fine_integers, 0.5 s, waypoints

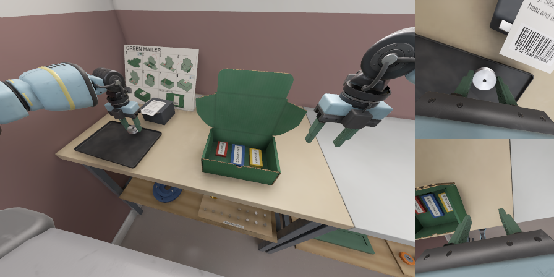R 534 -243 161, 1 -1 -100, -1 -100 1, 62. L 592 434 37, 0 0 -100, 1 -100 0, 49. Base. Head 12 45. Camera 204 17 435, 69 15 -71, 21 -98 0
53435,-24260,16091,31331,-98,108,6156,59162,43447,3714,31370,115,6,4877,0,0,0,2077,7848

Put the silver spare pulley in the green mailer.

53408,-24295,16124,31333,-97,115,6156,58619,41199,9641,31367,113,-8,3914,-3,-1,2,2070,7848
